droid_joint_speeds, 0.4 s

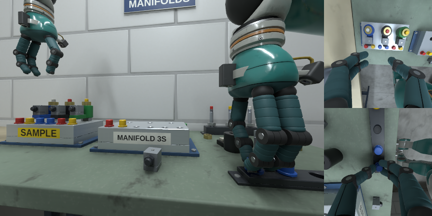R joints 109 61 -61 134 101 -96 -82, 352 -107 34, 0 0 -100, -100 0 0, 6, tips 0 -12 146, 12 10 147, -12 12 147. L joints 135 97 -78 93 -69 112 -60, 463 397 218, 1 -1 -100, 0 -100 1, 44, tips 0 32 146, 12 -30 147, -12 -30 147. Torso joints 368. Base. Head 6 0. Camera 183 9 103, 99 10 0, 10 -99 0

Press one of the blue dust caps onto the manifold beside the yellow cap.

[0.07, 0.01, 0.06, -0.03, 0.12, -0.05, 0.00, 1.00, 0.000, 0.000, 0.000, 0.000, -0.003, -0.002, 0.000, -0.003, -0.003, 0.00, 0.00, 0.00, 0.00, 0.00, 0.00, 0.00, 0.64, 0.000, 0.000, 0.000, 0.000, 0.000, 0.000, 0.000, 0.000, 0.000, 0.000, 0.000, 0.000, 0.000, 0.00, 0.00]
